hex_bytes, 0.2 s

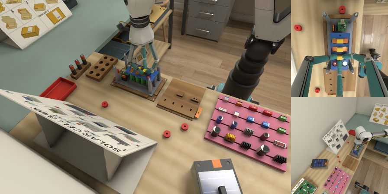R -36 496 513, 0 100 1, 85 0 52, 13, tips 0 -14 199, 13 9 199, -7 5 197. Base. Camera 1409, -5 79 61, 100 7 0

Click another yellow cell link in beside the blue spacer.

8067F77FA800800800FFF800800800800800800800800800800800800
